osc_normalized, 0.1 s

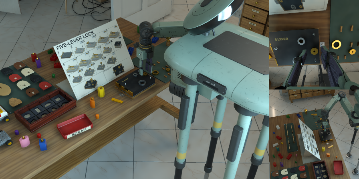R 558 -85 879, -1 0 -100, -6 -100 0, 43. Base. Camera -488 1015 1960, 56 -54 -63, -70 -71 0

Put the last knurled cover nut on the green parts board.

[-0.005, 0.002, -0.027, 0.000, 0.000, 0.000, 0.42, 0.000, 0.000, 0.000]
